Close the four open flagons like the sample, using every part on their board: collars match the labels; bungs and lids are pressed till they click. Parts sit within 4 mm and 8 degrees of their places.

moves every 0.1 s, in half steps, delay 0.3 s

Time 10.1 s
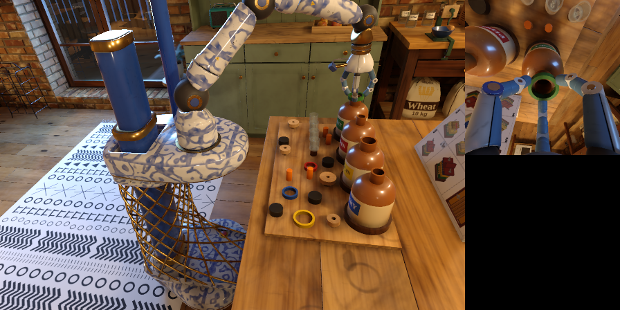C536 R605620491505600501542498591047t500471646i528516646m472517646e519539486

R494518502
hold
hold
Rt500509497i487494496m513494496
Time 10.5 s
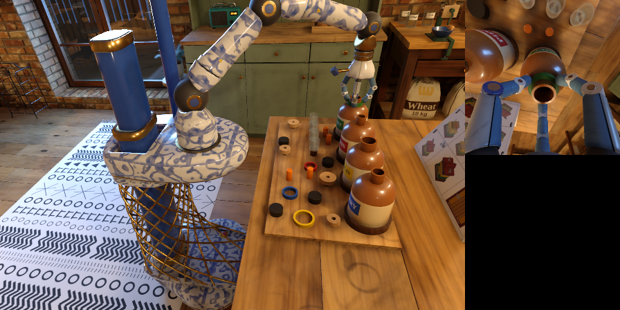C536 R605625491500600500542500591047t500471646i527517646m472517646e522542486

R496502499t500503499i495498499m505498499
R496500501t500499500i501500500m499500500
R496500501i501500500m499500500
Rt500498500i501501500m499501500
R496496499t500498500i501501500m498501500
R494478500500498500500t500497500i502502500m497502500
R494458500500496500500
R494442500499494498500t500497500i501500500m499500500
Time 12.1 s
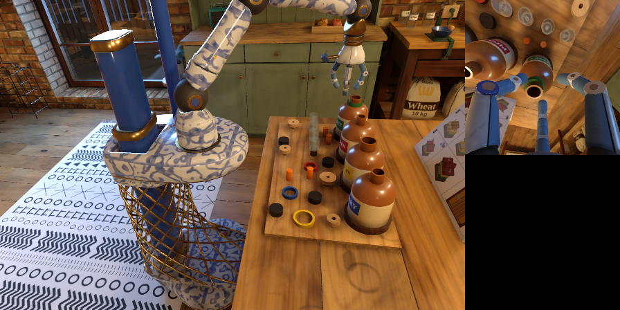C536 R592616497501600500534500594057t500464647i531519647m469518647e507530488

R404558541501494502500
R410566539501494502500
R419572536500494500500
R436582529
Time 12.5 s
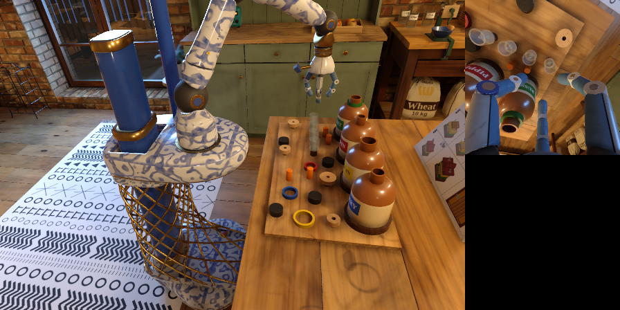C536 R572627507501600500529500596057t500464647i531518647m469518647e496524488

R454582521
R474566510
R489542504
R496520501
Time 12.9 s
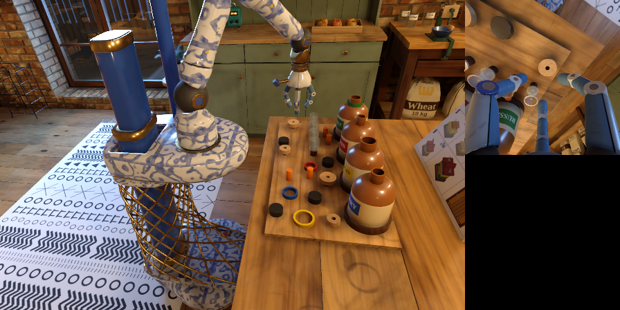C536 R557643513501600500526500596057t500464647i531518647m469518647e496525492

R498508501500500500500
hold
hold
R503510501t500503500i498498500m502499500
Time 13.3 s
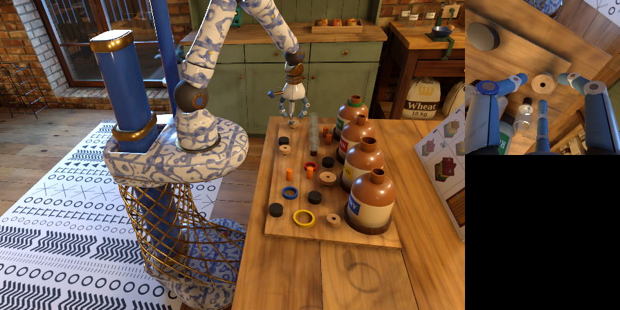C536 R555651514500600500526500596057t500464647i531518647m469518647e499527494

R504522501t500505500i496497500m504498500
R503526501t500505500
R500522500t500505500i496498500m504498500
R498512501t500505500i496498500m504497500
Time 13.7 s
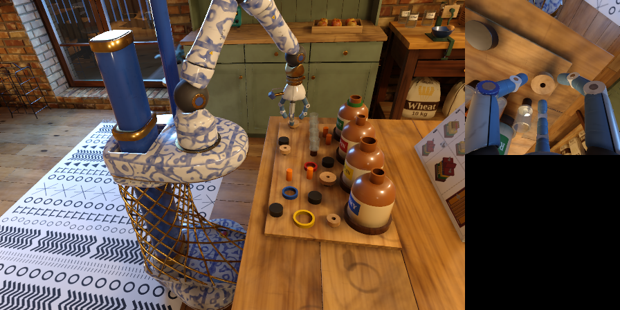C536 R556653514500600500526500596051t500467647i529517647m471517647e501528495

Rt500505500i496498500m504497500
Rt500505500i496498500m504497500
Rt500501500i499499500m501500500
Rt500504499i494496498m506497498
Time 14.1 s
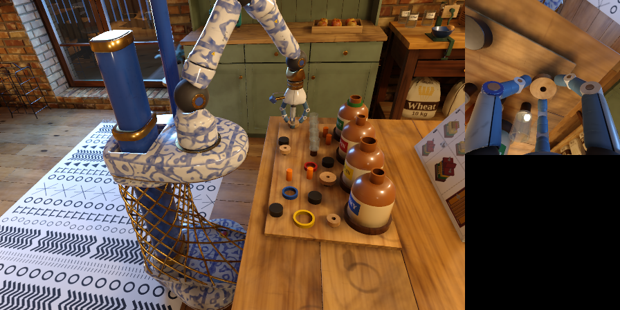C536 R556655514500600500527500596042t500472647i526515647m474515647e502530496

Rt500508496i489493495m511494495
Rt500511496i486492494m514492494
hold
R498498501
R496482501t500510496
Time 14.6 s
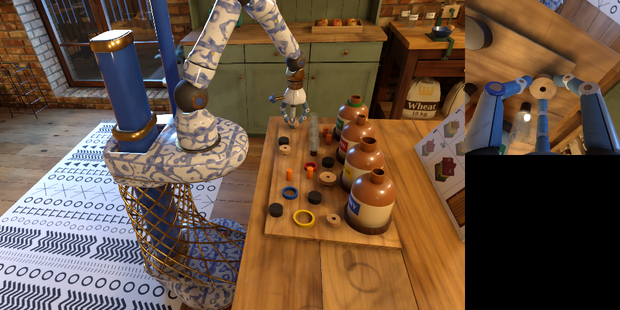C536 R556655514500600500526500596039t500473646i524514646m476514646e502530495

R497462499m513492495
R505442494e493492490
R518428490500502500500
R539422483500506500500
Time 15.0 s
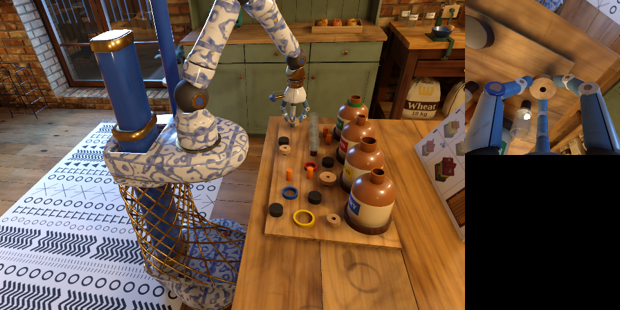C536 R556650514500600500526500596039t500474646i524514646m476514646e500528494

R559424473500512500500
R571430467499514503500
R576434463498516501500
R580440462500516500500
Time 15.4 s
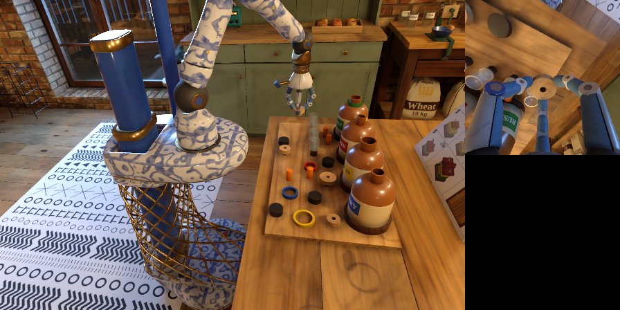C536 R564636511501600501531499595038t500474646i524514646m476514646e496525490

R582442461500516500500
R582444461500518500500
R582446461499518498500
R581450459499516498500
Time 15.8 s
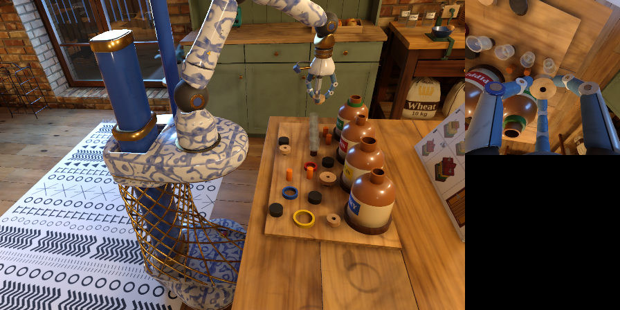C536 R581622503499600500541500591038t500474646i524514646m476514646e503528488

R578456461499516498500
R562476470500514500500
R541498478500512500500
R522516489501508497500
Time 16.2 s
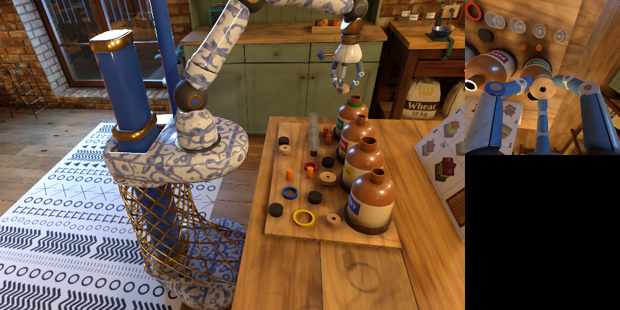C536 R599611495500600500552500585038t500474646i524514646m476514646e514535487

R505524496501504497500
R496518501499502498500
hold
hold
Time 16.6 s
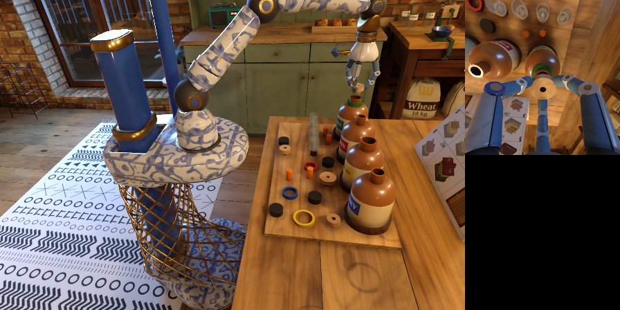C536 R605612492500600500557500582038t500474646i524514646m476514646e520540486

hold
R496506499i486494495
R498512501
R498516501
R496516501
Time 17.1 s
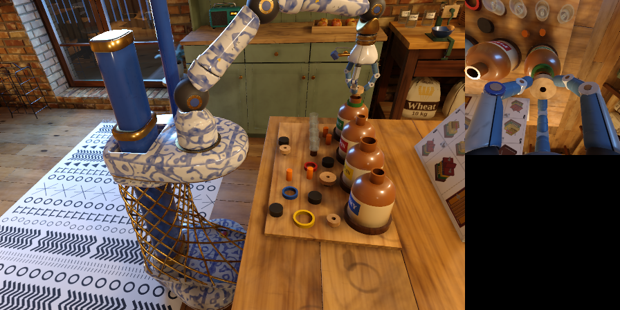C536 R605613492500600500558500582038t500474646i524514646m476514646e520540486

R494520500
R496522499e529534505
R496516499
hold
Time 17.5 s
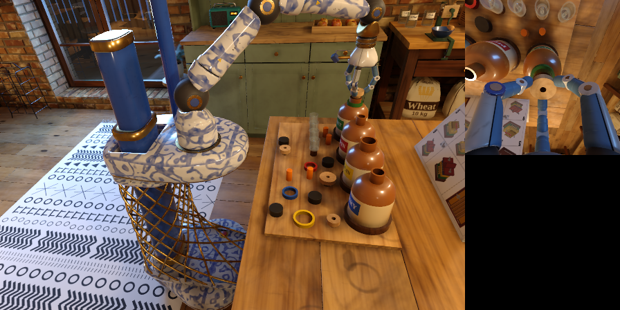C536 R606617492500600500558500582038t500474646i524514646m476514646e521541486

hold
R496506501t500513495i483490492m517489492
Rt500524489i470483482m530482482
R496510501t500533481i461477470m539477470
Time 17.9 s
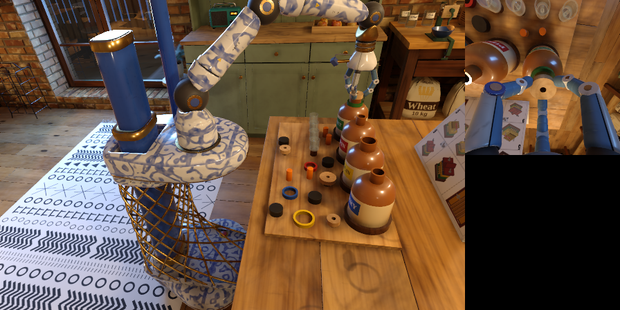C536 R606618492500600500558500582038t500474646i524514646m476514646e521541487

R496516501i461477470m540477470
R496522501
R496528501
R496528501
hold
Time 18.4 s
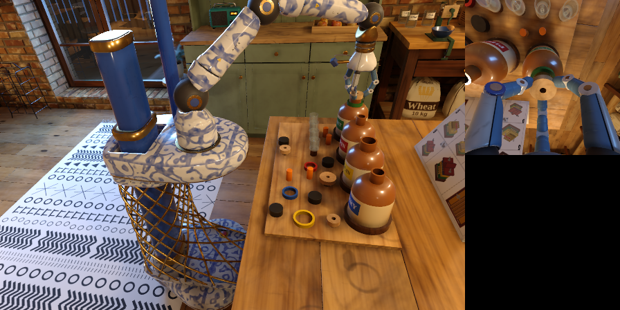C536 R606619492501600500558500582036t500475645i523514645m477513645e521541487

hold
R499518503t500517492i478487489m523487489
R499512503t500501500i499500500m501500500
R496508501t500499500i501500500m500501500
R496504501t500499500i501501500m499501500
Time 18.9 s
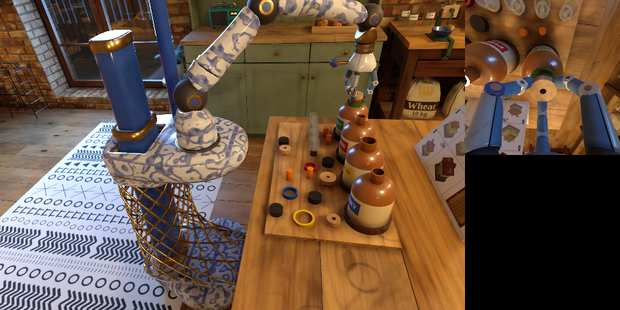C536 R606619492501600500558500582037t500474645i523514645m476513645e521542487

R496498501t500499500m499501500
R496494501t500499500i501501500m498501500
Rt500495500i504502500m496503500
Rt500493501i505503501
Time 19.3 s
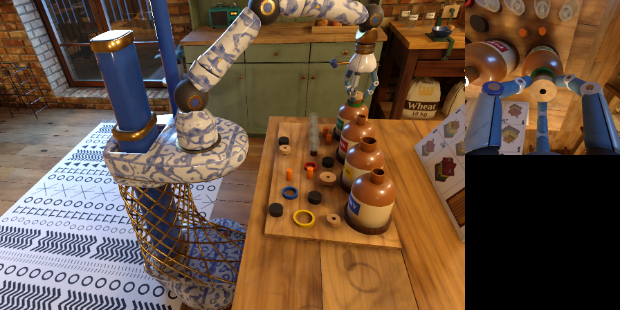C536 R606620492500600500558500582042t500472646i525515645m474514646e521542487

Ri504502501m497502501
Rt500497501
hold
hold
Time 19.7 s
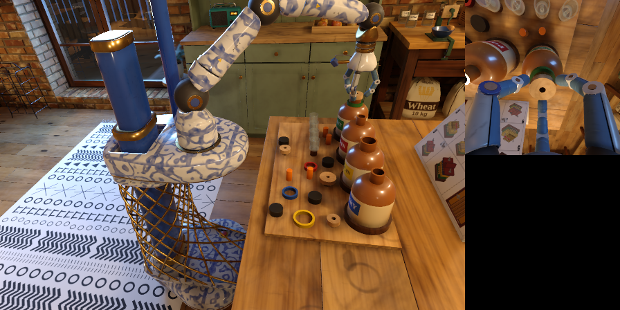C536 R606619492500600500558500582052t500465647i529518646m471517646e521542487

hold
hold
R494502500
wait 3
R494484500500502500500t500506500i496497500m504498500
R494466500500504500500
R492456501500506500500m504498500
